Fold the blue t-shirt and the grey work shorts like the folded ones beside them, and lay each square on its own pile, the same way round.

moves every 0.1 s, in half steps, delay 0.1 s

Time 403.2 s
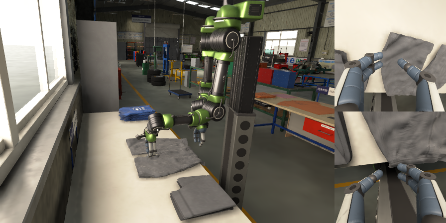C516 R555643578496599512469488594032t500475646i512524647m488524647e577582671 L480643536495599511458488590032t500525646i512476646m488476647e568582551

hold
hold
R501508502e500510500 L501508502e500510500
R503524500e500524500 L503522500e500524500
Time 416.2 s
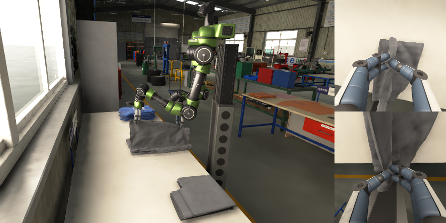C516 R529645653504599488466513593000t500494642i512507644m488506644e580597739 L447628628489598482463513592000t500505641i512491645m488492644e539601609

R495528519489500496500 L490542535488498495500
R495530519488500495500 L489544537488498495500
R495530519488502495500 L488546539488498495500
R495530519486502496500 L488548539488498495500
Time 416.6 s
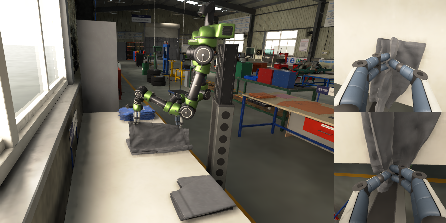C516 R528650656507598481466520592000t500494642i512507644m488506644e585596738 L445635633493597475462520590000t500505641i512491645m488492644e536601611

R494530521486502496500 L487552541486498493500
R495532522486502496500 L487552541486498493500
R495534522486502496500 L487554541486498493500
R497536521485502494500 L486554540485498494500
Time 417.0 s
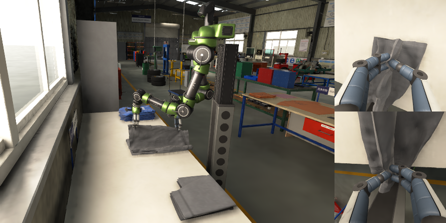C516 R527655659509596474468528591000t500494642i512507644m488506644e589596735 L443643639497595468462529588000t500505641i512491645m488492644e531599615

R495536519485502494500 L486556540485498494500
R495534519485502494500 L486554540486498493500
R495534519485502494500 L488554539486498493500t500480488
R495534519488502495500 L489554537486498493500
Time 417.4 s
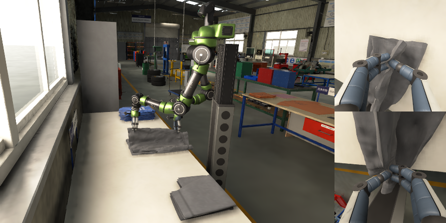C516 R526660662512593466470536588000t500494642i512507644m488506644e591596730 L441652646501592460463537585000t500505641i512491645m488492644e525596619

R495534519488502495500 L489552537486498493500
R495534519488502495500 L490550535486498493500
R497534518486502496500 L490550532486498493500
R497532515486502496500 L490548529488498495500
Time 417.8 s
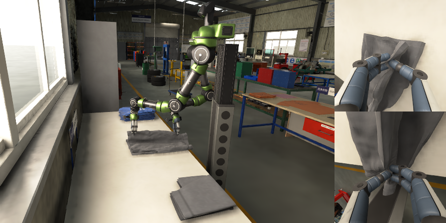C516 R525665665514590460472543586000t500494642i512507644m488506644e591596726 L439660651505589454463545582000t500504641i512491645m488492644e520593624

R497530515488502495500 L492546528488498495500
R497528513489502496500 L492544525489498496500
R497526513489502496500 L493540524491500495500
R498524510490502498500 L494538521491500495500
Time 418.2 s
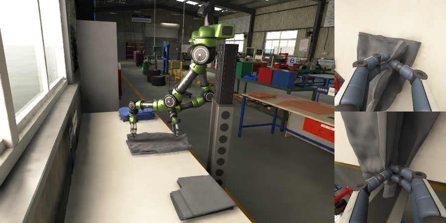C516 R524671668516586452474550583000t500494642i512506644m488506644e589598720 L437668656509584447464552577000t500504641i512491645m488492644e510586632

R499522508492502496500 L494534518492498496500
R501520507492500496500 L494530515493498498500
R499516506 L498524510495500497500
R501510504496500498500 L499514506496500498500
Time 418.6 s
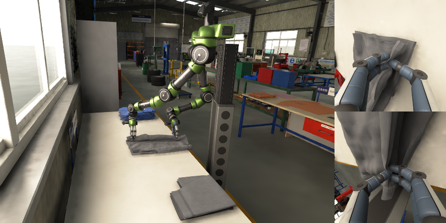C516 R523674669518584448476555580000t500494642i512506644m488506644e586599718 L436674659512581443465557574000t500504641i512491645m488492644e499575640

hold
hold
R503500497 L503498497
hold
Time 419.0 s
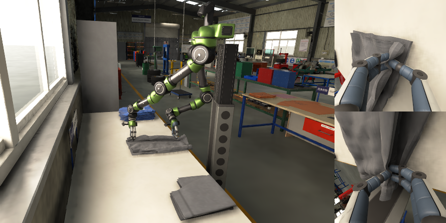C516 R523675670518583447476556579000t500494642i512506644m488506644e586599717 L436675659512580442466558573000t500504641i512491645m488492644e495569643

L503498497
hold
R501498502t500515492i500488494m500488494 L503496500503500500500t500487493i500513494m500513494
R500496503503500500500t500501500i500500499m500500499 L501494502504500502500t500502501i500501499m500501499
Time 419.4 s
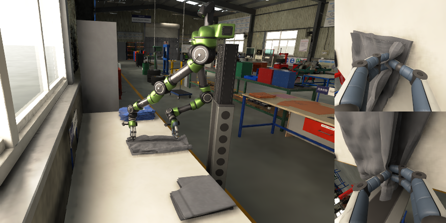C516 R523675670518583447476556579000t500494642i512506644m488506644e586599717 L436675659512580442466558574000t500504641i512491645m488492644e495569643

R501494504504500502500t500488503i500511502m500511502 L501492502504500502500t500514505i500491502m500491502
R501492504t500488504i500510502m500510503 L501490502504500502500t500515505
R499492506504500502500t500483504i500514502m500515503 L503492503504500502500t500517504i500487502m500487502
R498494504504500502500t500493501i500506501m500507501 L502492506506500501500t500507501i500495501m500494501
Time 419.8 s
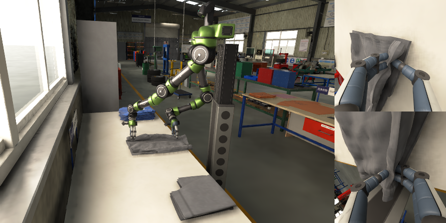C516 R523674670518584448476555580014t500484645i512515646m488515646e586599717 L436674660512582444465556575015t500517645i512484646m488484646e500575640

R498494504504500502500t500493500i500507500m500508500 L502492506506500501500t500507500i500493500m500493500
R498492504504500502500t500498500i500503500m500503500 L501492504506500501500t500503500i500496500m500497500
R499492506504500502500t500494500i500506500m500506500 L501492504505500503500t500506500i500493500m500494500
R499492506504500502500t500496500i500504500m500503500 L501492504t500503500i500496500m500496500
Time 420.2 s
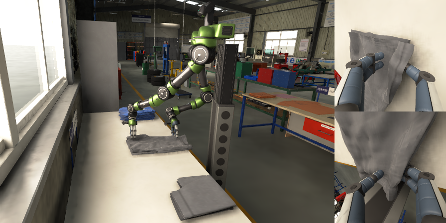C516 R523673671517585450476553581029t500476646i512522647m488523647e587598717 L435674661511583446465554576030t500524646i512477647m488478647e501577639

R499492506504500502500t500493500i500507500m500506500 L501492504505500503500t500506500i500494500m500494500
R499492506506500501500i500505500m500505500 L499490506
R499488506507500502500t500497500 L504488505506500501500
R498482504507500502500 L505480506507500502500m500498500
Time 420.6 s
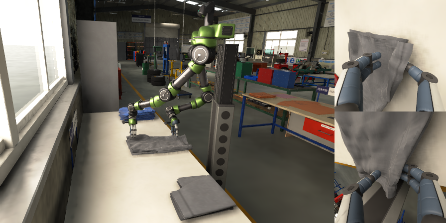C516 R522672673516586452475551583043t500469646i512529647m488529647e588598717 L435672662510585448464552578042t500531646i512471647m488471647e504580637

R499476506508500504500 L508472506510500502500
R499470506508500504500 L509464508511500504500
R501464507511500504500 L509460508511500504500
R499460508511500504500 L510456510512500505500
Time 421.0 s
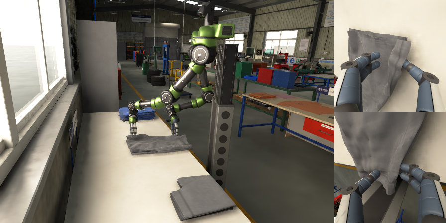C516 R522669674515589456475546585044t500469646i512530647m488530647e590597718 L436668664509588453463547580044t500531646i512470647m488470647e509585634

R498458510511500504500 L510454512514500504500
R498458510511500504500 L510454512514500504500
R499458508511500504500 L509456511514500504500
R499462508511500504500 L510458510511500504500
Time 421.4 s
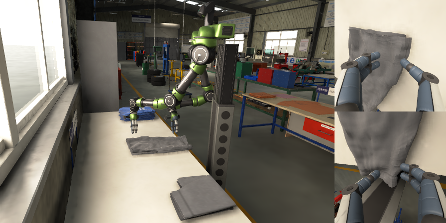C516 R521662676513591461474541587044t500469646i512530647m488530647e593596718 L437661666506591459462540584044t500531646i512470647m488470647e514589630

R498466507511500504500 L509464508511500504500
R499472506510500502500 L509470508
R500482503 L505480506507500502500
hold
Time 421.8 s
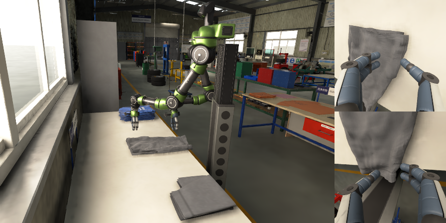C516 R521657677511594467473535590044t500469646i512530647m488530647e594596719 L438656667505593464462534586044t500531646i512470647m488470647e517591629

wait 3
L503498497
hold
R503498497
hold
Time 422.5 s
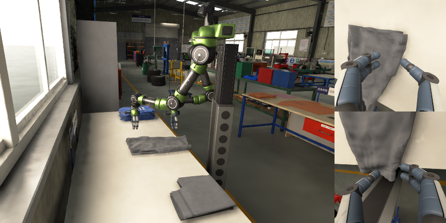C516 R521656677511594468473534590044t500469646i512530647m488530647e594596720 L438655668504594466462533586044t500531646i512470647m488470647e517591628

hold
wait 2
B494499505
R502500499 B483496512
B470493521
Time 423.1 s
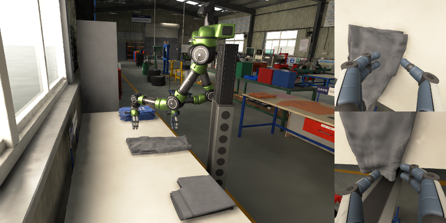C516 R521656677512594468472534590044t500469646i512530647m488530647e597596721 L439656667505594466461533586044t500531646i512470647m488470647e521591628

B459491529
L511492501498500501500 B449489535
B443487540
B439485543
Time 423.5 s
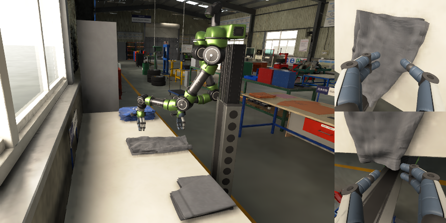C516 R540656676515594469464534587044t500469646i512530647m488530647e612595727 L459655658508594466453534582044t500531646i512470647m488470647e546591628

B438485544
B439485543
B443486541
B449488537
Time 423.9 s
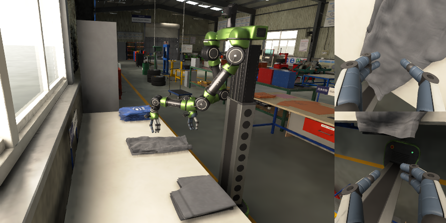C516 R562656678518594471454534582044t500469646i512530647m488530647e624596735 L483655651512594467444534576044t500531646i512470647m488470647e569591630

L500500500 B457491531
B467493524
B478495515
B491498507
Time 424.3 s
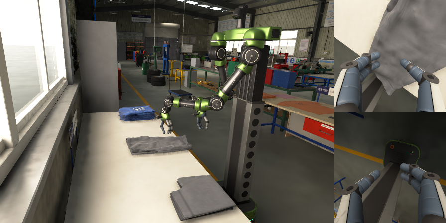C516 R581656681520594473446534577044t500469646i512530647m488530647e637596745 L506655647515594468436534569044t500531646i512470647m488470647e593591634

hold
hold
hold
hold
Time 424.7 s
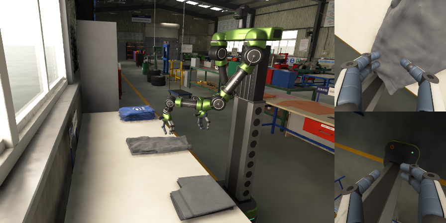C516 R581656681521594473446534577044t500469646i512530647m488530647e637596745 L505655646516594468436534569044t500531646i512470647m488470647e593591634

hold
hold
hold
hold
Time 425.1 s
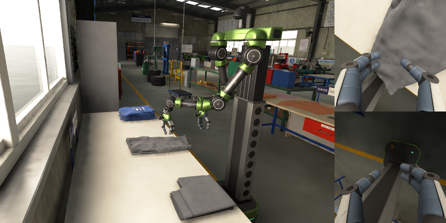C516 R582656681521594473445534576044t500469646i512530647m488530647e637596745 L507655646515594468436534569044t500531646i512470647m488470647e593591634

hold
hold
hold
hold
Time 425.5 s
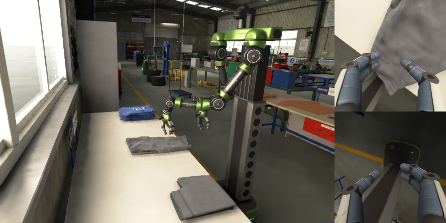C516 R581656681521594473446534577044t500469646i512530647m488530647e637596745 L506655646516594468436534569044t500531646i512470647m488470647e593591634

R502502499496502498500t500493500i500507500m500507500 L509498498503500503500t500507500i500493500m500493500
R497506497495504497500t500484500i500515500m500515500 L513498494506498508500t500510500i500490500m500490500
R495510494491504495500t500483500i500517500m500517500 L521500491509498511500i500491500m500491500
R494510492489504496500 L525500490510496512500
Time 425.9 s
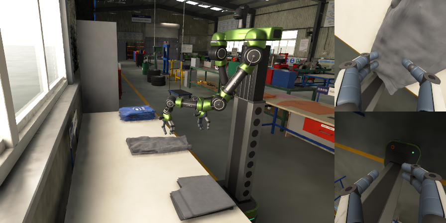C516 R581657681522593471447537577063t500459646i512539647m488539647e637596744 L507655646514594470435531569058t500538646i512463647m488463647e597593633

R494510492488506495500 L530500489511496514500
R494510492486508496500 L530498489511496514500
R492512494485508494500 L532498489513498515500
R492512494485508494500 L535498489514498517500
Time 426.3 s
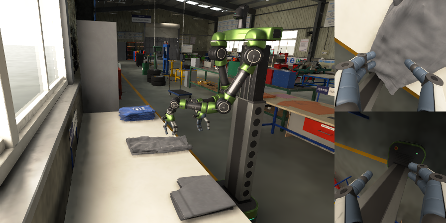C516 R580659680524590464451543575080t500451646i512548647m488548647e637596742 L511655644507597476432522570064t500541646i512460647m488460647e606597631

R489512493485508494500 L537500488515496519500
R489510493485510494500 L538500487515496519500
R486510493485512494500 L538500487515496519500
R486512493483512496500 L540500488517496520500
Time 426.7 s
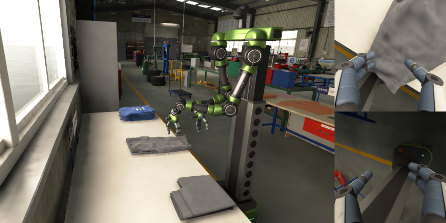C516 R578660679525586456455550574080t500451646i512548647m488548647e636597739 L516655643499599483429511570064t500541646i512460647m488460647e614600628

R484512493482512494500 L541502487517494520500
R484510493482514494500 L542502488519494520500
R482510494482514494500 L544502487518494522500
R482510494483516496500 L544502487519494523500
